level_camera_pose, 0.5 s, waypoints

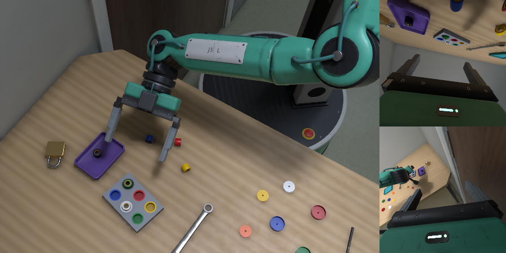R -24 714 913, -60 50 -63, -62 22 76, 110. L -76 872 429, -31 49 -81, 94 1 -35, 110. Camera 970, 3 88 48, 100 -4 0
R494679478440550437438522576110 L481718357469549419594501465110

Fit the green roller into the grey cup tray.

L481717359469549418594501465110
